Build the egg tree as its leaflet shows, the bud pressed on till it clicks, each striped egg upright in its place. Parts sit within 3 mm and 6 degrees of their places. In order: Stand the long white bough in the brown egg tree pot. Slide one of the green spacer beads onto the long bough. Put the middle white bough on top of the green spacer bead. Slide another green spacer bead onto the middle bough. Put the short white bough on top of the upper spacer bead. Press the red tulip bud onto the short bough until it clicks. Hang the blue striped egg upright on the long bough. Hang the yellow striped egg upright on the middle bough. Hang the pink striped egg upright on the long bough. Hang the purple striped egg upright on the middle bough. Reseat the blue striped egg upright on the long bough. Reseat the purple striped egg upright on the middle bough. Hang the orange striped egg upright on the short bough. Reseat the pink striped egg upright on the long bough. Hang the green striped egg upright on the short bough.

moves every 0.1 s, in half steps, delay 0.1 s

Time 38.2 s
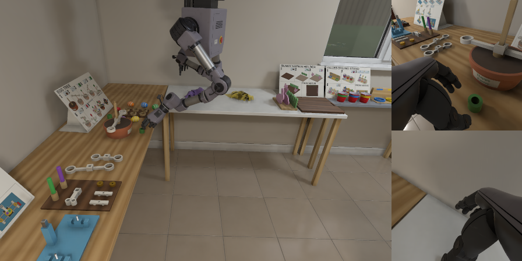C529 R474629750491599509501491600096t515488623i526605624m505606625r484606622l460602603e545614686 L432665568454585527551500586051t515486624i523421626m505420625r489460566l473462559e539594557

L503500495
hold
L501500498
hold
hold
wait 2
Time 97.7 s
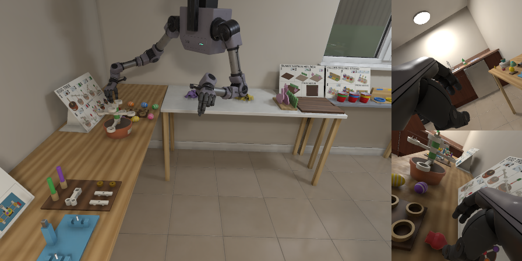C529 R355662654515595473477477405051t515514624i523580625m505580625r489540566l473538560e421591718 L510607494484577438496562578041t515481624i523425626m505426625r489460566l473462559e572613596

R495506509500490500500
hold
hold
R506512496500498500500
R513524491
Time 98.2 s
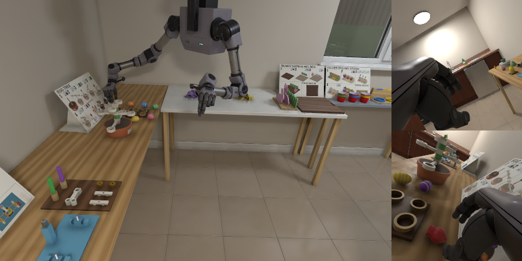C529 R354663655517595473483476404051t515514624i523580625m505580625r489540566l473538560e417591714 L510607494484577438496562578041t515481624i523425626m505426625r489460566l473462559e572613596

R519536485500496500500
R519544480
R514540482500498500500
R510536489
R505524494
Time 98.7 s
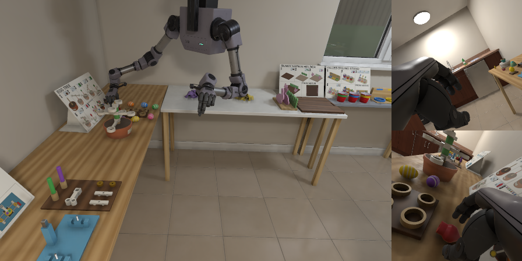C529 R358673651518595473486476404051t515514624i523580625m505580625r489540566l473538560e419595707 L510607494484577438496562578041t515481624i523425626m505426625r489460566l473462559e572613596

R504516497
hold
hold
hold
Rt499504500i500496500m500497500
Rt499505500i500495500m500495500
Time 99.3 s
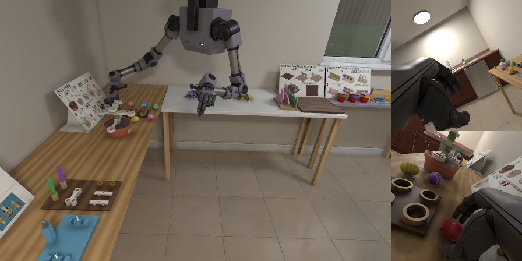C529 R359675651518595474486476404051t516514624i523580625m505580625r489540566l473538560e419596704 L510607494484577438496562578041t515481624i523425626m505426625r489460566l473462559e572613596

Ri500495500
Rt500504500i500495500m500495500
Rt500504500i500495500m500495500
Ri500495500m500495500
Rt500503500i500495500m500495500
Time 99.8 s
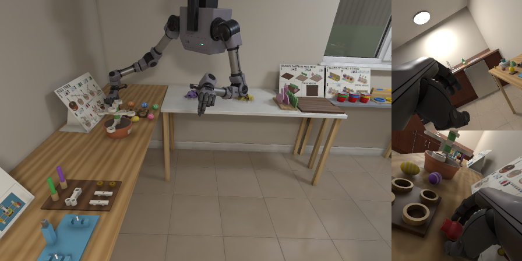C529 R359675651518595474486476404036t515521624i523571625m505572625r489540566l473538560e419596704 L510607494484577438496562578041t515481624i523425626m505426625r489460566l473462559e572613596

Rt500503500i500495500m500495500
Rt500504500i499495500m500495500
Rt500504500i499494500m500495500
Rt501505499i500497499m500498499
Rt502517496i499492497m500493497r500500498l500500498
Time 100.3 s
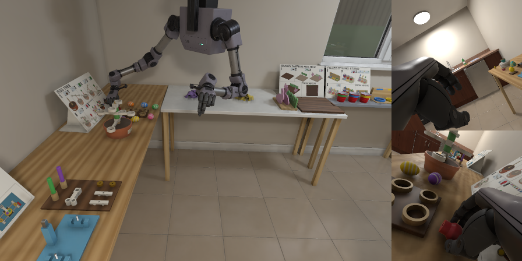C529 R359675651518595474486476404028t515523625i522566626m505566626r489540566l473538560e419596704 L510607494484577438496562578041t515481624i523425626m505426625r489460566l473462559e572613596

R500502500t503528491i499487495m500489495r500500497
Rt503530489i499485495m500487494r500500497l500500497
Rt503530489i499484495m500486494r500500497
Rr500500497l500500498
Rt502529490r500500497l500500498
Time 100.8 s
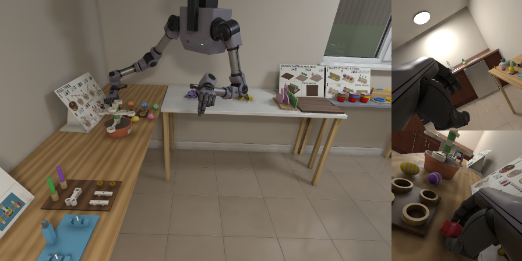C529 R359676651518595474486476404025t515526624i522565625m505565625r489540562l473538556e419596704 L510607494484577438496562578041t515481624i523425626m505426625r489460566l473462559e572613596

Ri499483495r500500497l500500498
hold
R500496500r500501497l500501498
R500488500
R499476502
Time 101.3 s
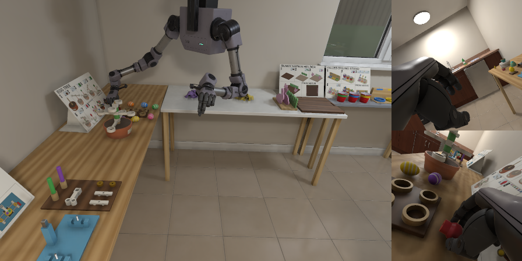C529 R359675651518595474486476404025t515526624i522565625m505565625r488540558l473538554e419596704 L510607494484577438496562578041t515481624i523425626m505426625r489460566l473462559e572613596

R499460502r500501499l500501498
R502446496497498505500
R505434485496496512500
R514428473494492517500
R520426461491490522500
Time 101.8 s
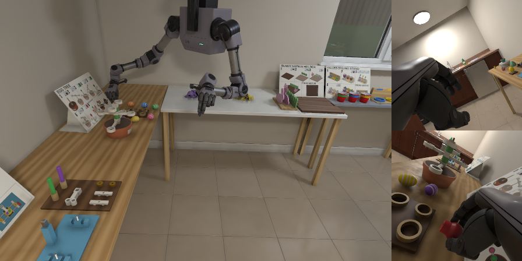C529 R360662649512595473489474404025t515526624i522565626m505565625r488542556l472539551e421593715 L510607494484577438496562578041t515481624i523425626m505426625r489460566l473462559e572613596

R524428454488488528500
R525432450488488532500
R526438448488488532500
R527440446487486534500
R526444448486486531500
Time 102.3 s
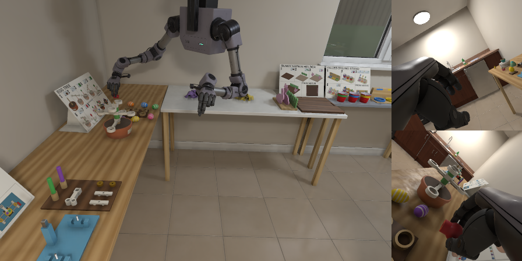C529 R365643636490593464508465407025t515526624i522565626m505565625r488542556l472539551e425588727 L510607494484577438496562578041t515481624i523425626m505426625r489460566l473462559e572613596

R524446447486486531500
R524452447487488534500
R524456447487488534500
R526460448488486532500
R524462447488486532500
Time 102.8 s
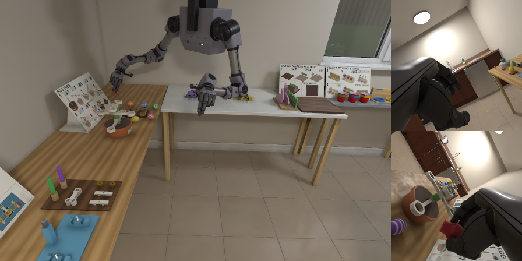C529 R371630621468582452531461413025t515526624i522565626m505565625r488542556l472539551e429591727 L510607494484577438496562578041t515481624i523425626m505426625r489460566l473462559e572613596

R524466449488488532500
R524468449488488532500
R524472447487486534500
R523478446488486532500
R522480448488488532500
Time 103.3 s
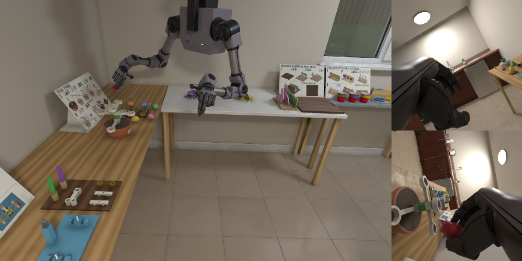C529 R377620607453563439553465423025t515526624i522565625m505565625r488542556l472539551e436600718 L510607494484577438496562578041t515481624i523425626m505426625r489460566l473462559e572613596

R522484448488488532500
R524488449488486532500
R522492448488486532500
R522496448488486532500
R522498448488488532500
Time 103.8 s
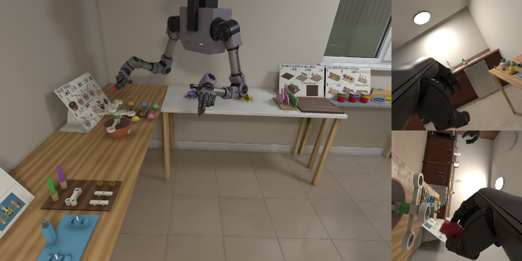C529 R382616593445541427570476433025t515526624i522565626m505565625r488542556l472539551e444609704 L510607494484577438495562578041t515481624i523425626m505426625r489460566l473462559e572613596

R522502448490488533500
R522504448489486535500
R521506450488486532500
R519508454488488528500
R515510463491490522500
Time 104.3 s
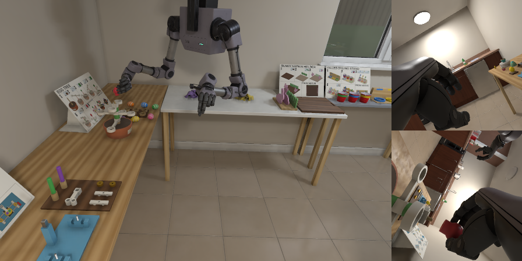C529 R388616579446515417583492444025t515526624i522565626m505565625r488542556l472539551e451614689 L510607494484577438495562578041t515481624i523425626m505426625r489460566l473462559e572613596

R510508471495494518500t504530489m500487495r500501500l500501500
R506504483496496512500
hold
R500502500
hold
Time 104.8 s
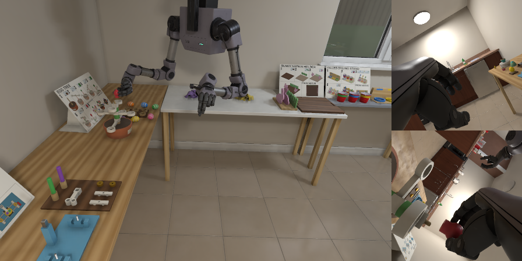C529 R390617573448506415585500448025t515526624i522565626m505565625r488543556l472540551e452615683 L510607494484577438496562578041t515481624i523425626m505426625r489460566l473462559e572613596

hold
R496502494507500499500
R492504489512500499500
R487504482516500499500
R485508481519500498500
R488510483515500497500
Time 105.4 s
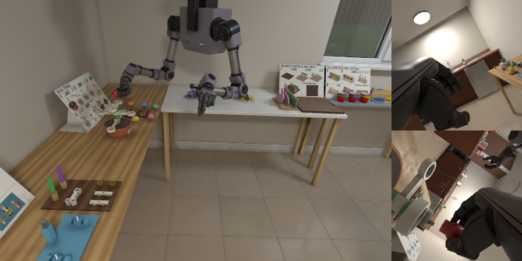C529 R389618571448512415586503448025t515526624i522565626m505565625r488543556l472540551e452615679 L510607494484577438496562578041t515481624i523425626m505426625r489460566l473462559e572613596

R493514487510500498500
R498514495
R501516498503500499500
R500516500
R499518502
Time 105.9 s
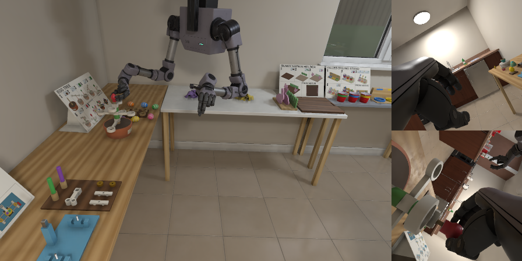C529 R387622568449520416586506449025t515526624i522565626m505565625r488543556l472540551e451614673 L510607494484577438496562578041t515481624i523425626m505426625r489460566l473462559e572613596

R499514502
R499514502
R499514502
R501514503
hold
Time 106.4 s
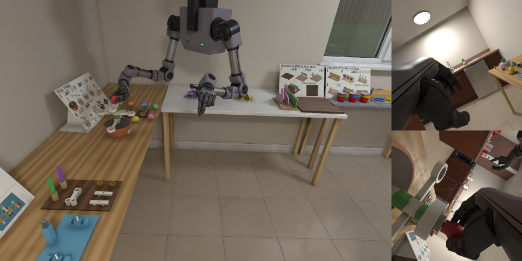C529 R387625568449519416586506449024t514526624i522565626m505566625r488543556l472540551e451614674 L510607494484577438496562578041t515481624i523425626m505426625r489460566l473462559e572613596

hold
R499502502
R499498502
R500494500
R500492500
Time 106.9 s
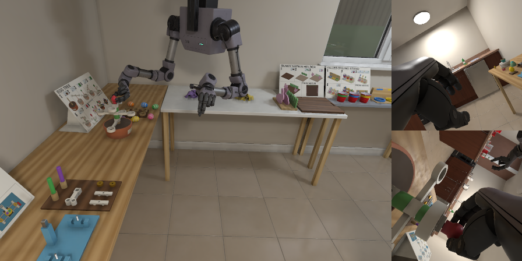C529 R387625568449520416586506449024t514526624i522565626m505566625r488543556l472540551e451614674 L510607494484577438496562578041t515481624i523425626m505426625r489460566l473462559e572613596

R500492500
R498492499
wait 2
Rt502515496i499491497m500493498
Rt499500500i500499500m500499500
Rt500499500i500501500m500501500
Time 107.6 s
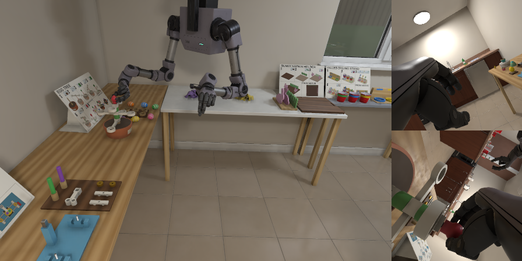C529 R387624568449520417586506449025t515526624i522565626m505566625r488543556l472540551e451614673 L510607494484577438496562578041t515481624i523425626m505426625r489460566l473462559e572613596

hold
Rt500499500m500501500
Ri500499500m500502500
Rt500495500i500503499m500505500
Rt500493500i501508499m500508500r500498505l500498504
Ri501510498m500508500r500499505l501498505
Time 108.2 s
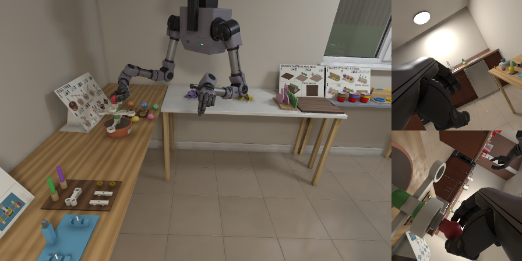C529 R387623568449520416586506449032t515523624i522570626m505569625r488543556l472540551e451614673 L510607494484577438496562578041t515481624i523425626m505426625r489460566l473462559e572613596

Ri501506499m500505500r500499505l501498506
Ri500501500r500499505l500499504
Rr500499505l500500503
R503500504
R506498510l500500501
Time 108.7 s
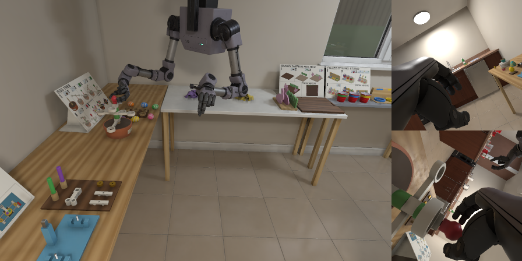C529 R387624568449520416586506449045t515517624i523577625m505577625r489540564l473538558e451614674 L510607494484577438496562578041t515481624i523425626m505426625r489460566l473462559e572613596

R514494521
R521490533
R524492546500502496500t500496500i500504500m500504500
R523494556503504490500t500493500i501507500m500507500
R518500558505506482500t500493500i501507500m500507500
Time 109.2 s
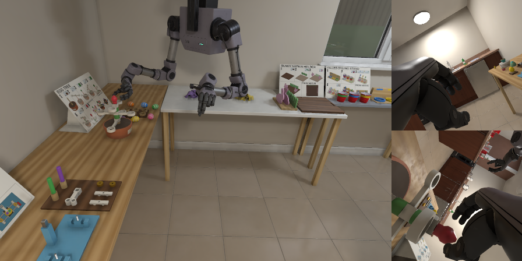C529 R391622575448521417585505448047t515516624i523578625m505578625r489540566l473538559e454615681 L510607494484577438496562578041t515481624i523425626m505426625r489460566l473462559e572613596

R512510560506508474500
R507518557506510470500
R503522555507512468500
R502522557508512466500
R502524557511512465500
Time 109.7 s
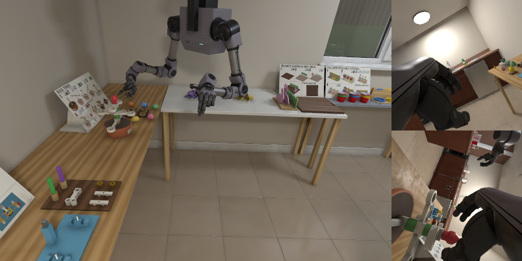C529 R394626591449538423580489441060t515509624i524585625m505585625r489540566l473538559e455613699 L510607494484577438496562578041t515481624i523425626m505426625r489460566l473462559e572613596

R502524557509512464500
R501524556508512466500
R501522556508510466500
R501522556508510466500
R500524558510512467500
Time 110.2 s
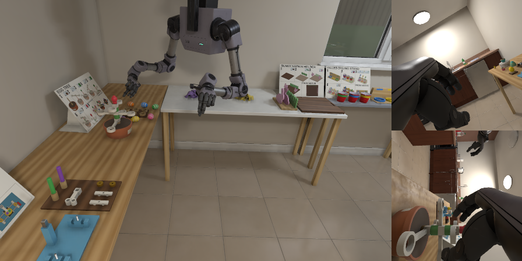C529 R395633607457559432567470432060t515509624i524585625m505585625r489540566l473538559e450606717 L510607494484577438496562578041t515481624i523425626m505426625r489460566l473462559e572613596

R501524556510512467500
R501524555508512466500
R501524556508512466500
R500524558508512466500
R499524555510510467500
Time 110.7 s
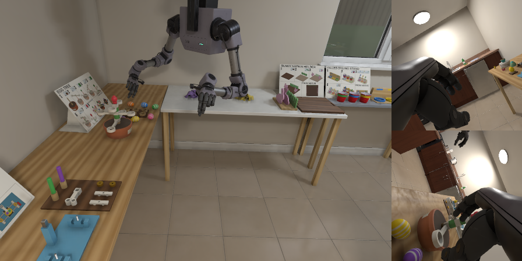C529 R396640622471576442547458422060t515509624i524585625m505585625r489540566l473538559e443595732 L510607494484577438496562578041t515481624i523425626m505426625r489460566l473462559e572613596

R499524555510510467500
R500526558508512466500
R500526558509512464500
R499526555508512466500
R498526557508512466500
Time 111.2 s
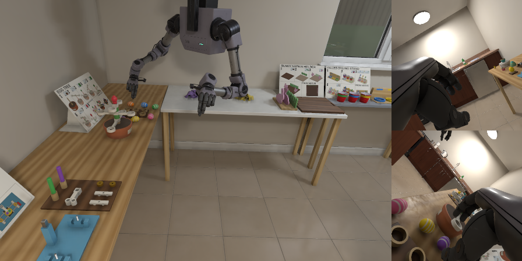C529 R396647638491587451524454415060t515509624i524585625m505585625r489540566l473538559e435581741 L510607494484577438496562578041t515481624i523425626m505426625r489460566l473462559e572613596

R498526557509510464500
R500526558511510465500
R499526555510512467500
R498526557508512466500
R500526558508510466500
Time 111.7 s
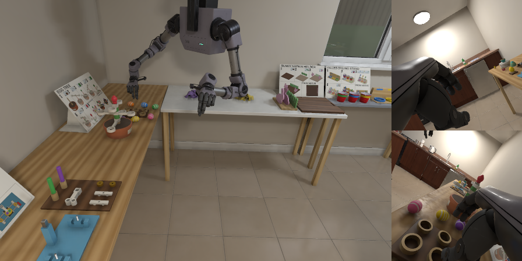C529 R397654653514590458501457409060t515509624i524585625m505585625r489540566l473538559e430574744 L510607494484577438496562578041t515481624i523425626m505426625r489460566l473462559e572613596

R501526556508510466500
R500528558511512465500
R499528555510510467500
R498526553509510469500
R500520540506508474500
